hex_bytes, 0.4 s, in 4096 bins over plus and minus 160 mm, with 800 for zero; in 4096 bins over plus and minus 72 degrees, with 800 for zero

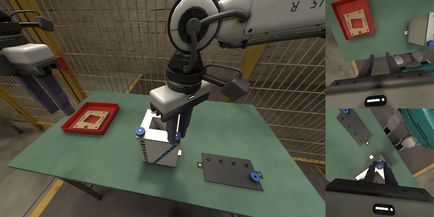R 40 269 188, 0 100 0, -81 0 -58, 28. L -300 211 240, 0 100 0, 99 0 -16, 46. Base. Head 1 41. Camera 473, 0 65 76, 100 0 0

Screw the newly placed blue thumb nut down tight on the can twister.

8007FA80F7FB7FCD2EE2F800800800800800800A47800800800800800
